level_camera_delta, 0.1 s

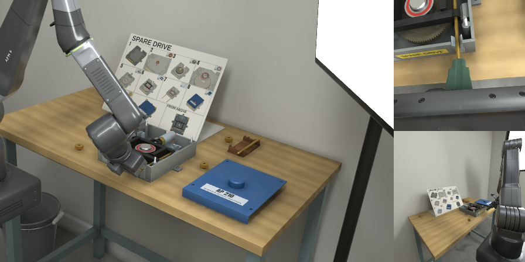R -107 676 1207, 28 76 59, 83 12 -55, 0. Base. Camera 716, 4 41 91, 100 -9 0

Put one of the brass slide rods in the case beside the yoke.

R503500504 B500500500
